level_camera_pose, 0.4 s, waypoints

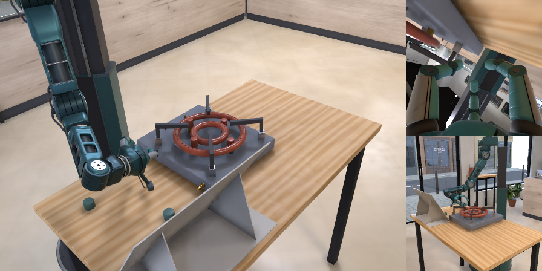R -242 709 942, -3 41 91, -100 3 -5, 48, tips 0 -33 152, 28 16 152, -28 16 153. Base. Camera 809, -3 57 82, 100 5 0
R439677486497541591400503495048t500500500i500500500m500500500 B500500500

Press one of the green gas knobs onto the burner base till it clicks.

R427679472501575566400502500048
